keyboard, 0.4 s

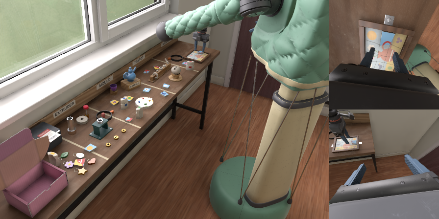R 668 694 2071, -59 59 55, 52 -24 82, 110. L 295 877 2051, -1 100 -3, 85 -1 -52, 52. Base. Camera 927, 2 57 82, 100 -4 0

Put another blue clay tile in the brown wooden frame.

L> a45 r30 s83 q11
